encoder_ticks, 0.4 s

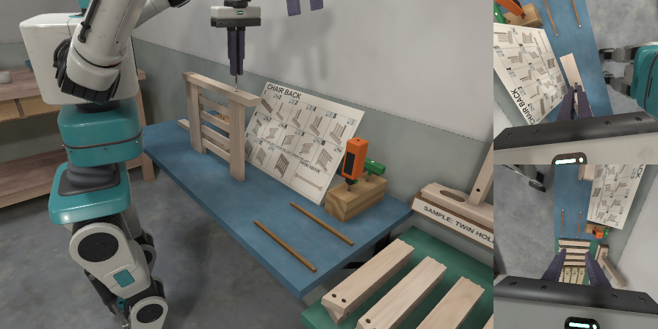R joints 152 41 -118 72 -64 114 -79, 447 -350 540, 17 -14 -98, 96 23 14, 48. L joints 117 1 -89 74 -64 99 -11, 422 -50 362, 0 0 -100, -100 -8 0, 8. Torso joints 398. Base. Camera 97 -910 563, 34 81 -49, 92 -38 1
3781,2510,707,2868,1320,3343,1153,48,3383,2065,1036,2884,1320,3176,1925,8,398,0,0,2048

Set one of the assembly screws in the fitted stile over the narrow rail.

3781,2510,707,2868,1320,3343,1153,48,3367,2071,1027,2906,1309,3158,1933,0,398,0,0,2048
